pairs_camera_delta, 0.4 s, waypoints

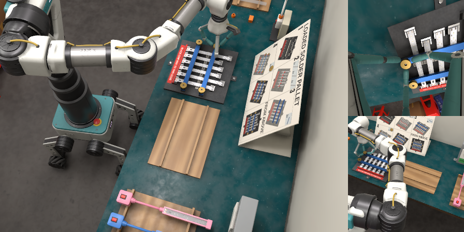R 179 -279 1532, 5 45 89, -91 39 -15, 31, tips 0 -22 168, 19 11 168, -19 11 168. Base. Camera 1253, -4 -46 -89

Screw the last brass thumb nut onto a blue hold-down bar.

position x=+0 y=+1 z=+2 rotation rx=-1.2 ry=-9.8 rz=-18.6 grip=-1 thumb thumb_x=+0 thumb_y=+0 thumb_z=+0 index index_x=+0 index_y=+0 index_z=+0 middle middle_x=+0 middle_y=+0 middle_z=+0 | base forward=+0 left=+0 turn_left=+0.0
